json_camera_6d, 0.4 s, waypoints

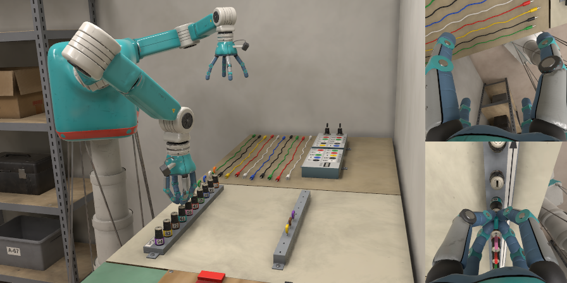R -83 153 1200, 4 97 23, -45 -19 88, 6, tips 0 -10 122, 10 0 121, 0 10 121, -10 0 121. L 54 -245 1701, 5 97 23, 13 22 -97, 126, tips 0 73 123, 73 0 123, 0 -73 123, -73 0 123. Base. Camera 498, -5 -97 -23
{"right": {"position": [-0.083, 0.153, 1.200], "rotation": [-0.894, 0.135, -0.427, -0.446, -0.186, 0.875], "gripper": 0.006, "thumb": [0.000, -0.010, 0.122], "index": [0.010, 0.000, 0.121], "middle": [0.000, 0.010, 0.121], "ring": [-0.010, 0.000, 0.121]}, "left": {"position": [0.054, -0.245, 1.701], "rotation": [0.990, -0.077, 0.119, 0.133, 0.222, -0.966], "gripper": 0.126, "thumb": [0.000, 0.073, 0.123], "index": [0.073, 0.000, 0.123], "middle": [0.000, -0.073, 0.123], "ring": [-0.073, 0.000, 0.123]}, "base": [0.000, 0.000, 0.000]}

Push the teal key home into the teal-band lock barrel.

{"right": {"position": [-0.082, 0.166, 1.203], "rotation": [-0.894, 0.135, -0.427, -0.446, -0.188, 0.875], "gripper": 0.000, "thumb": [0.000, 0.004, 0.113], "index": [-0.010, 0.000, 0.108], "middle": [0.000, -0.010, 0.108], "ring": [0.009, 0.000, 0.109]}, "left": {"position": [0.054, -0.245, 1.701], "rotation": [0.990, -0.078, 0.119, 0.133, 0.223, -0.966], "gripper": 0.126, "thumb": [0.000, 0.073, 0.123], "index": [0.073, 0.000, 0.123], "middle": [0.000, -0.073, 0.123], "ring": [-0.073, 0.000, 0.123]}, "base": [0.000, 0.000, 0.000]}
